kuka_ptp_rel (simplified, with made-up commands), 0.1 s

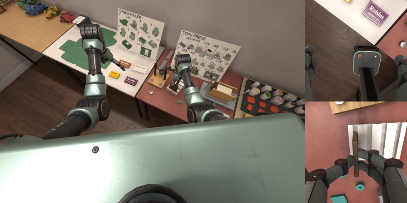R joints 23 -2 68 -2 -92 45, 545 -220 107, 0 0 -100, 71 -70 0, 1, tips 0 -10 145, 12 9 146, -12 8 147. L joints 37 -6 76 -5 -113 92, 590 194 266, 0 0 -100, 0 -100 0, 126, tips 0 75 145, 12 -74 147, -12 -74 147. Torso joints 945. Base. Camera 114 -7 832, 39 -4 -92, -11 -99 0

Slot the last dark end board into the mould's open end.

R: PTP_REL {A1 -0.43, A2 0.42, A3 2.84, A4 0.82, A5 -2.12, A6 0.34}
R: GRIP(0.0)
L: PTP_REL {A1 -0.02, A2 -0.02, A3 0.05, A4 -0.03, A5 -0.02, A6 0.00}
